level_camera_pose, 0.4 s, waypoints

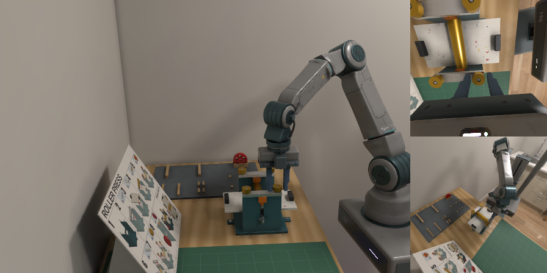R 190 594 1133, 0 100 0, 100 0 2, 36. Base. Camera 753, -1 35 94, 100 4 0
R547649533500600500600500502036 B500500500

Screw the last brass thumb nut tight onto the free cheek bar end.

R547649533500600500599500514041
